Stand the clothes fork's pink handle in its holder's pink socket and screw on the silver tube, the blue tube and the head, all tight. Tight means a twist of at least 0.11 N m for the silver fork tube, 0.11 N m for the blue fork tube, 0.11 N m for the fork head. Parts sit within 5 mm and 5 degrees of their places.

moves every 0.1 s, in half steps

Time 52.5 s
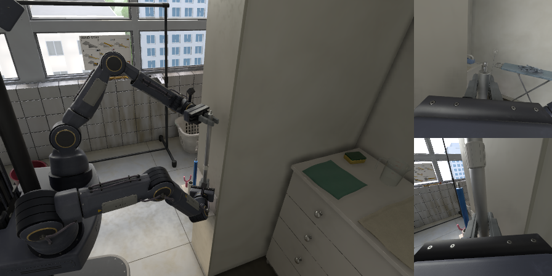C533 R513723503513509599599500487019e468654418 L518635490574500433433500426019e410590518

R490498499500470500500 L491498492502534499500
R492498498500482500500 L494500494500520500500
L495498496
hold
R497496499502498499500
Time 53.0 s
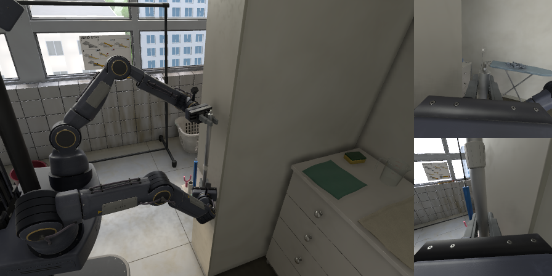C533 R512724503498509600600500502019e468659418 L517635490562500421421500438019e414594519

hold
L498498497500502500500
hold
R497496499502500499515 L498498497500502500519
hold
hold
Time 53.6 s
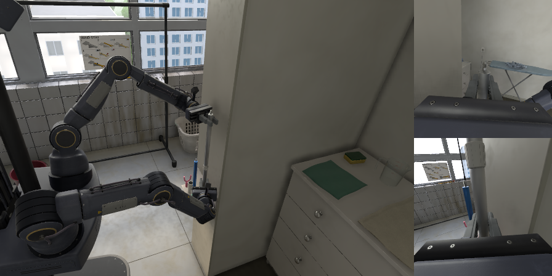C533 R512724503498509600600500502019e468659418 L517635490561500421421500439019e415595519

hold
R498498497500498500500
hold
hold
L492502507499496498500
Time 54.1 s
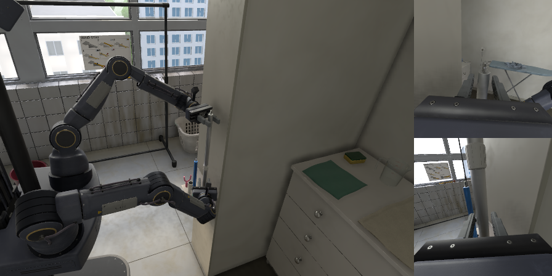C533 R512723503497509600600500503034e468660418 L517635489561500421421500439038e415595519

L485506518499492498500
L471518535502486499500
L462530551503478501500
L460544550502472503500
L463554537502468503500
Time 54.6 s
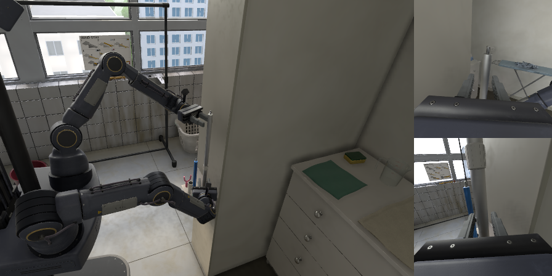C533 R512723503497509600600500503034e468660418 L510641499572501430430500428038e407592522

L467564528505466504500
L471568521506464506500
L473568517504464507500
L473570517504466507500
L471572518504466507500
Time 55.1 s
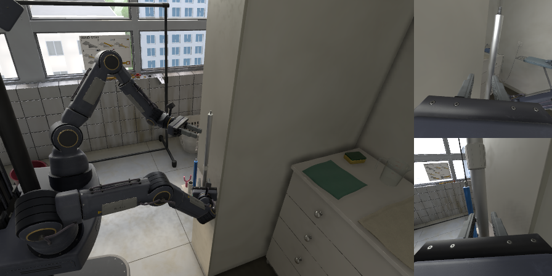C533 R512723503497509600600500503034e468660418 L501661507592507461461500408038e404591524

L470570519502464508500
L469570518502464508500
L469570518502464508500
L473574517502466508500
L475578517500468509500
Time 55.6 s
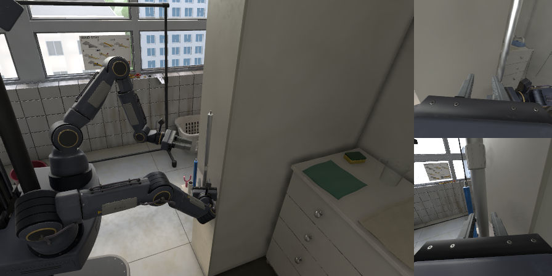C533 R512723503497509600600500503034e468660418 L493682513599515494494500400038e412599527

L481584511500472509500
L490596506501476511500
L496602505499480510500
L498604504499480510500
L498606504499480510500
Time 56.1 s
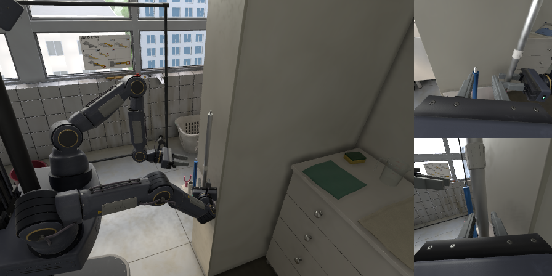C533 R512723503497509600600500503034e468660418 L491709515596525516516500401038e428620528

L498602501499482510500
L497606502499482510500
L497608502499482510500
L497604502496482509500
L497598502496482509500
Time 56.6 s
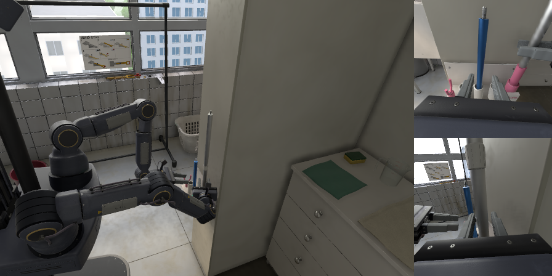C533 R512723503497509600600500503034e468660418 L491739516589533531533500406038e438646526

L497574502497486506500
L496548500498492505500
L497526499499496503500
L499508498
hold
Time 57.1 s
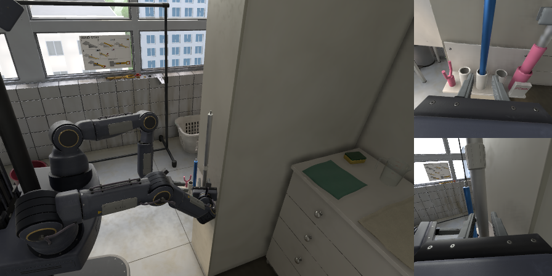C533 R512723503497509600600500503034e468660418 L490752517585537537540500408038e439657524

hold
L511500503
L525502511
L545506518
L558508525
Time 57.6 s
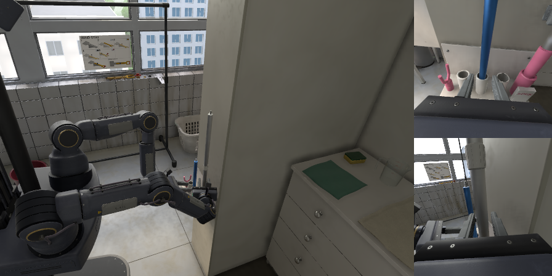C533 R512723503497509600600500503034e468660418 L494753519585537537540500408038e439657523

L554508522
L542506518
L527504512499500503500
L515500506
L507498501500500500500
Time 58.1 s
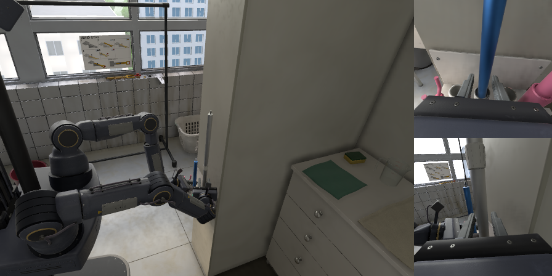C533 R512723503497509600600500503034e468660418 L507755524585538537540500408038e440658522

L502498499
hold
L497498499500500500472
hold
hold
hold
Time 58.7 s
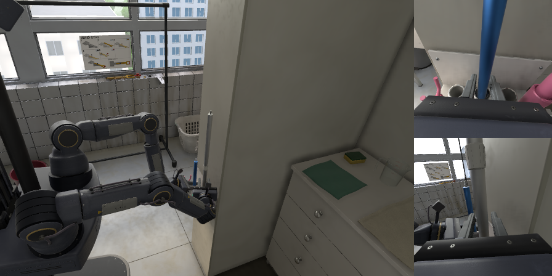C533 R512723503497509600600500503034e468660418 L507755524585538537540500408019e440659522

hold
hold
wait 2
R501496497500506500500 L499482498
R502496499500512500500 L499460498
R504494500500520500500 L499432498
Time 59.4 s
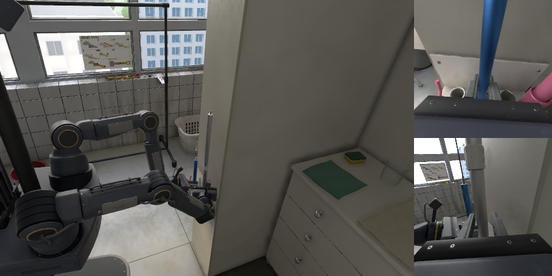C533 R512723503500509600600500500034e468658418 L507753524585538537540500408017e440655522

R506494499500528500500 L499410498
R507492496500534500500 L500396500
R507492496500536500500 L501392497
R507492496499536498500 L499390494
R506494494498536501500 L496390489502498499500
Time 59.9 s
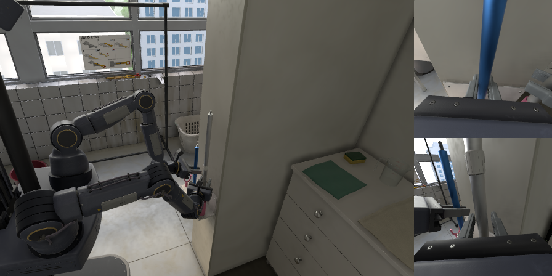C533 R515722503531509594595500468034e469649417 L507724524585538537540500408017e436629523

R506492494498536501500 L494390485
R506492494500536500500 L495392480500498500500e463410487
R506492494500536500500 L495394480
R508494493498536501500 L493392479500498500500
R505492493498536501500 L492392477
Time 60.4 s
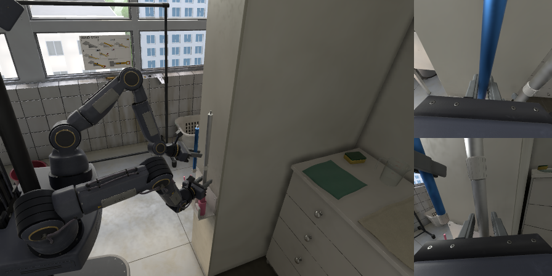C533 R517720502561511578579500438034e466645421 L505694519584538538542500409017e425603518

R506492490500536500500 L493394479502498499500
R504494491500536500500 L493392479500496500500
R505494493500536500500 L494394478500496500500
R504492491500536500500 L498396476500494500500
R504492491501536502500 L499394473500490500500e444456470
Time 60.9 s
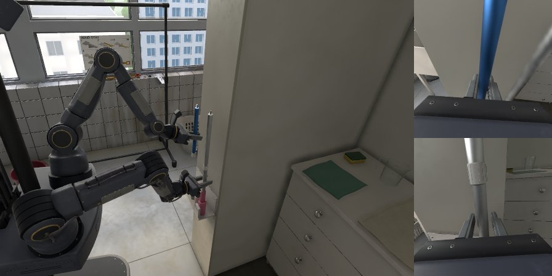C533 R518719500584511553554500416034e462645428 L504665513583538541545500411017e408583509

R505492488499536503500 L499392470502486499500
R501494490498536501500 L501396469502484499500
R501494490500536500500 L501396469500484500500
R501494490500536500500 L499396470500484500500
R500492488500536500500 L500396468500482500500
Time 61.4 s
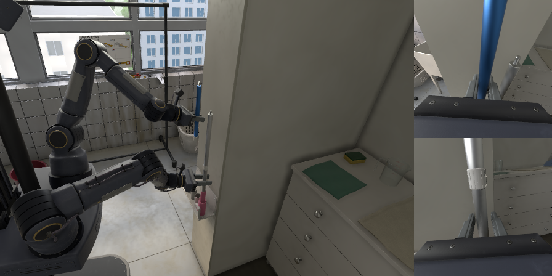C533 R519717497597513522522500402034e456650435 L504637506576538553557500418017e397575501

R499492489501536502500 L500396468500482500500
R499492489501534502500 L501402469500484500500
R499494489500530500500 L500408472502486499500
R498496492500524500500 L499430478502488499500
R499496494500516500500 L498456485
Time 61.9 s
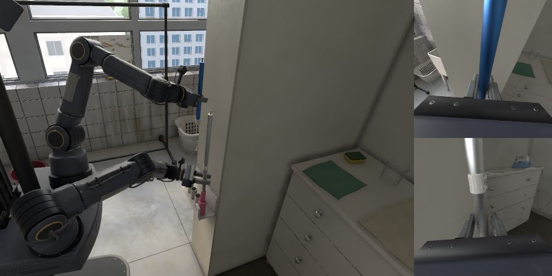C533 R519716495599514492492500400034e450658441 L505612498568538563568501427017e396574496

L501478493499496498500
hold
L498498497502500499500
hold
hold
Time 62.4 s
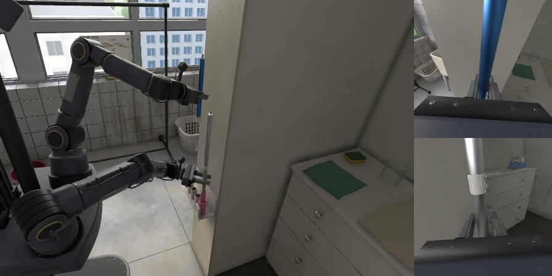C533 R519716495598514489489500401034e449659441 L505609498567537564569500428017e397574495

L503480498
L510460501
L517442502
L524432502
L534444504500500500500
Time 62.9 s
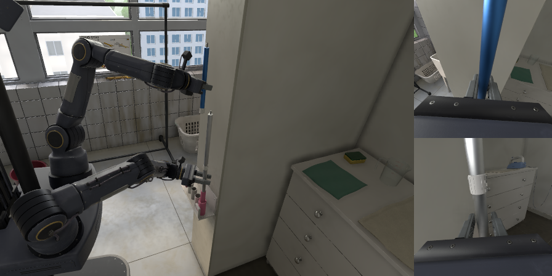C533 R519716495598514489489500401034e449659441 L509598499567538564569500428017e399574495

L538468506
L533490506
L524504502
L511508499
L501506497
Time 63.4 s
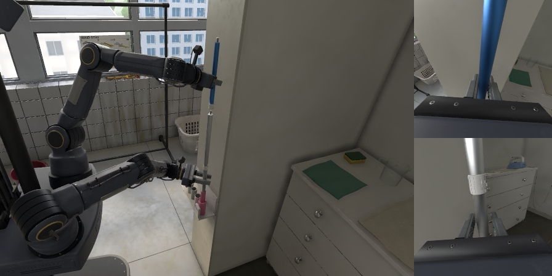C533 R520716495598514489489500401034e449659441 L517595501567538564569500428017e405577493

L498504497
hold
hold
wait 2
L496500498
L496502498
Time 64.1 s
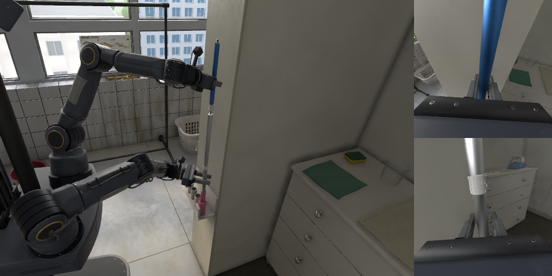C533 R520716495598514489489500401034e449659441 L517596500567538564569500428017e405577493

L498506497
L498508497
L498510497
L498508497
L498508497
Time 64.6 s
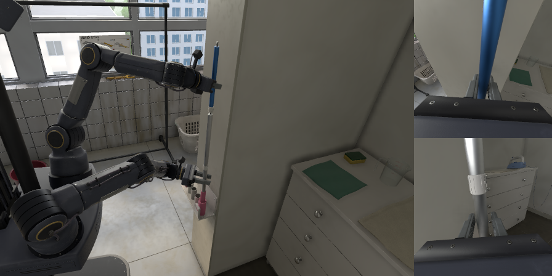C533 R520716495598514489489500401034e449659441 L517599500567538564569500428017e406577493

L496508498
L497508499
L499506498
hold
L499498498
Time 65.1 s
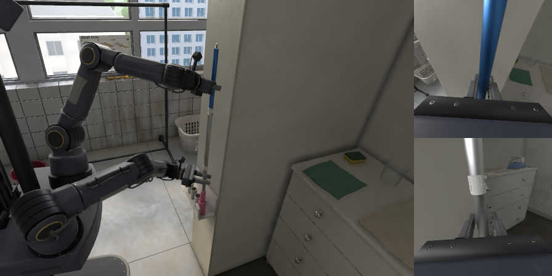C533 R519716495598514489489500401034e449659441 L517600500567538564569500428017e405577493

L499498498
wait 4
R499498498500500500480
hold
hold
hold
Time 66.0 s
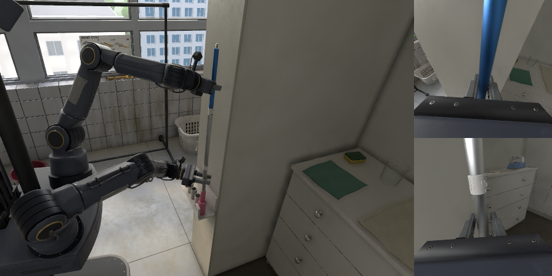C533 R520716495598514489489500401032e449659441 L517600501567538564569500428017e405577493

hold
hold
L498498497
R498498501500490500492
R498496505500474500500
R499496507502458499500
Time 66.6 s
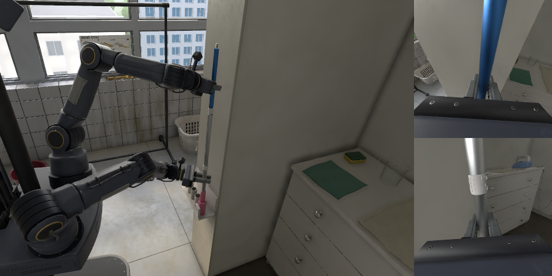C533 R520716496599514498498500400019e452655439 L517600501567538564569500428017e405577493

R497496511502446499500
R496496514500438500500
R493496513500436500500 L498500497
R493496511500438500500
R491496512500438500500
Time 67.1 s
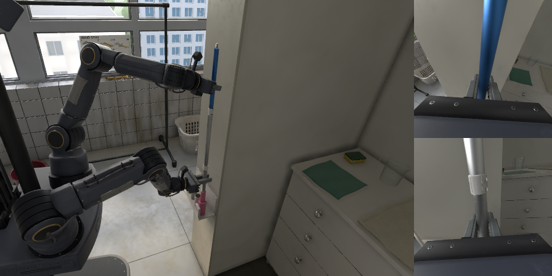C533 R519716500585514552552500415019e461642428 L517600500567538564569500428017e405577493

R488496511502436499500 L497500499
R487496510502436499500
R486496508502436499500
R485494506500436500500
R484494504500436500500
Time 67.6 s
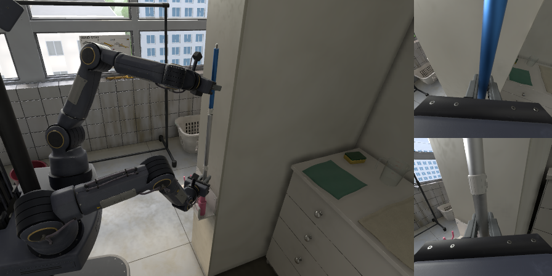C533 R515716503540514590591500459019e469641415 L517600500567538564569500428017e405577493

R486494503502438499500
R487496501502444499500
R487496498502456499500
R492496498499474498500
hold
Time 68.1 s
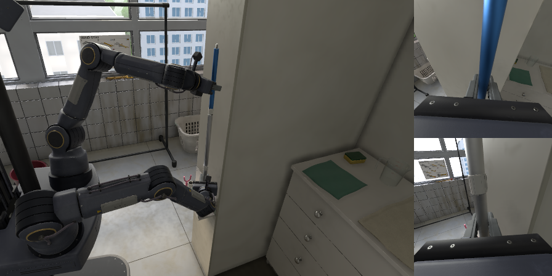C533 R512716503498514599600500502019e470650414 L517600500567538564569500428017e405577493

R499496498502498499500
hold
R499496498502500499513 L499500498500500500513
hold
hold
hold
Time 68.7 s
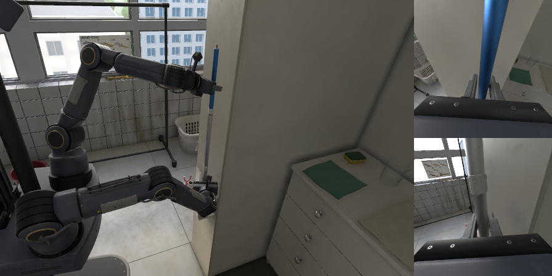C533 R512716503497514599600500503029e470650414 L517601500567538564569500428030e406577493

L497498499
hold
hold
R502498499500510500500 L497498499508500493500
R506498499500524500500 L498500501516498484500
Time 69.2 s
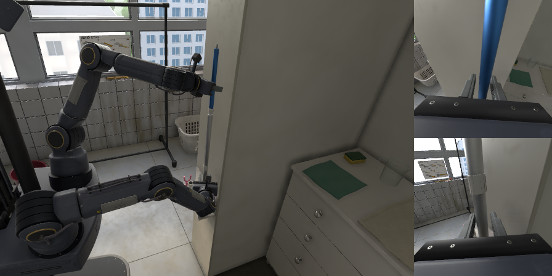C533 R513716503503514599600500497032e470649414 L517601501568533566569500428030e405577493

R509496500502540499500 L498504501526494474500
R512496498502554499500 L500504500535492464500
R510498494500558500500e497474502 L500504500537494463500
R510498494498558501500 L497504499536494466500
R512498493500562500500 L496504500533492470500
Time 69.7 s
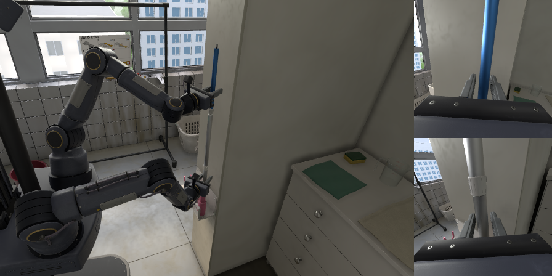C533 R516716502551513585586500448032e470641413 L517602501567489574574500433030e410578488

R513500490500562500500 L496502498529494474500
R511500487499560498500 L494500497523494480500
R509496488499564498500 L494500497518492483500
R508496486500562500500 L496500498510492490500
R507496484502562499500 L497500499507492496500
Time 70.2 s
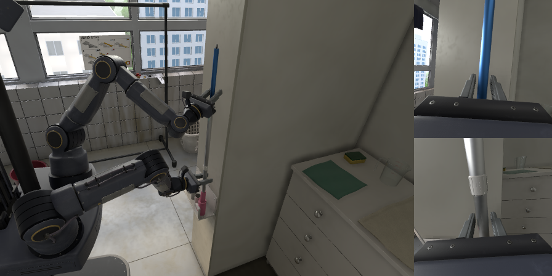C533 R519716499586514548549500413032e463643426 L517603501559467574578500437030e419583483

R505498484501562497500 L496498500503492498500
R503498485501564497482 L496498500500492500482
R501496486502556499500 L497498499500494500500
R499496487500544500500 L499498498500496500500
R499496489500524500500
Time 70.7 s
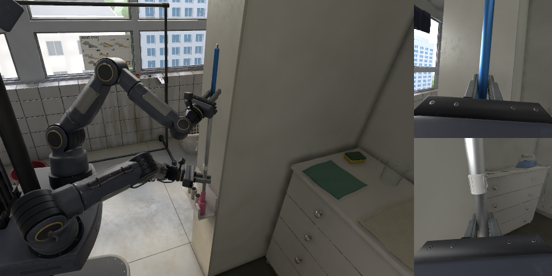C533 R520716495599514497497500400019e452655439 L517603501554466577582500442017e421584482

R497496495502506499500 L498498497500502500500
R498496501501490497500 L500498496500514500500
R498496505501478497492 L502498496500526500500
R498496508500462500500 L505498493500542500493
R497496511500448500500 L508498486500558500500
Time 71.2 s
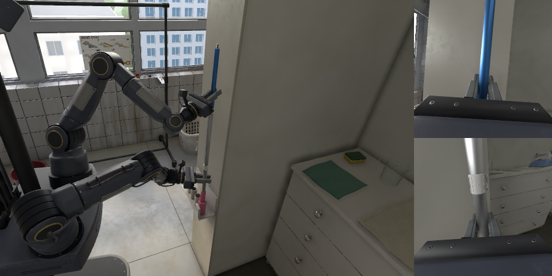C533 R520716497597514518518500402019e455651436 L518603500572466561564500424017e415581486

R496496514502440499500 L507498484500568500500
R493496513500438500500e538462449 L506498483500570500500
R491496512500440500500 L504498482502570499500
R490496510500438500500 L503498480502572499500
R488498511500436500500 L500498479500572500500
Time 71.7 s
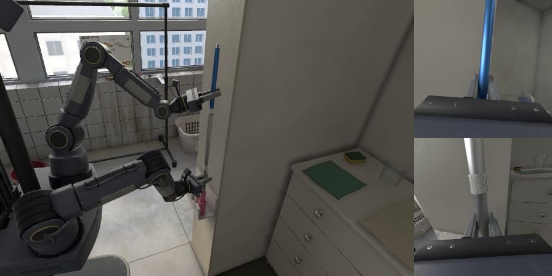C533 R518716501572514568568500427019e465641423 L520603496594465505505499400017e402578501

R487498510502438499500 L496500481500570500500
R486498508502438499500 L495500480503570501500
R485496506502438499500 L494498481502570499500
R484496504502436499500 L490498483502572499500
R485496502502438499500 L488498484502570499500
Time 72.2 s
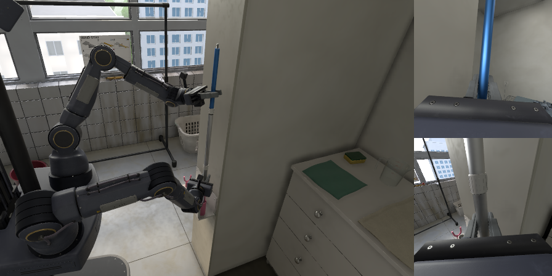C533 R514716503523513596597500476019e471644411 L518603492577465447443500418017e404584513

R486498499499448498500 L488500486503560501500
R487498498500458500500 L489500488503548501500
R492498498500474500500 L492500493500530500500
R495496498
R496496498
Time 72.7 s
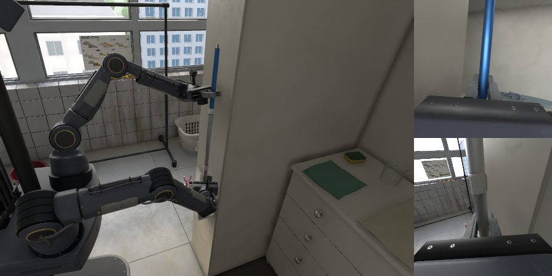C533 R512716503497514599600500503019e471650412 L517603490558466426421499439017e412591517

hold
R499496498500500500513 L498498497500500500513
L498498497500498500500
R499496498500502500500 L498498497500496500500
R501496497500512500500 L500498500500488500500
R505498497500524500500 L504496502499474498500
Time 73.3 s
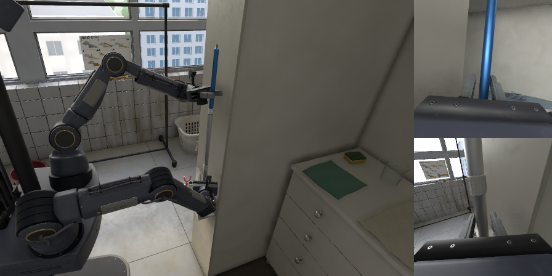C533 R512716503501514599600500499032e471649412 L517603490561466428424499435030e411590517

R510498497501538497500 L505496504499458498500
R511498496501552497500e501472490 L507496508500442500500
R512496493500558500500e498478501 L506496510500434500500
R510498494499560503500e491482517 L505498513501430502500
R511500491500560500500 L504500511501432502500
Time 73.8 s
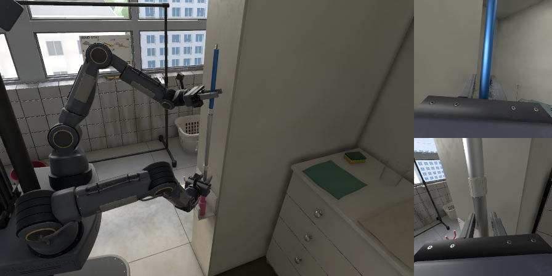C533 R516715502546513588588500453032e471642411 L519602493589465470468500405030e400581511

R512502489500558500500 L502500512500434500500
R511500487500558500500 L499500514500434500500
R511498487499562498500 L497500515500432500500
R508498486500564500500 L495498516500428500500
R507496484502562499500 L494496515500430500500
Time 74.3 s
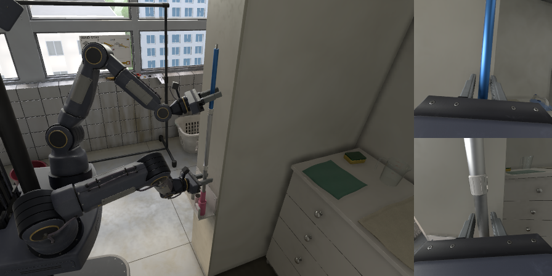C533 R519716499586514549549500413032e464644425 L519603498589466529531500405030e405578499

R505496484501562497500 L491496512500430500500
R502498483500562500482 L488498511500428500482
R500498484500556500500 L487498510499436498500
R499496487502544499500 L489498504501450497500
R498496492502526499500 L491496500502468499500
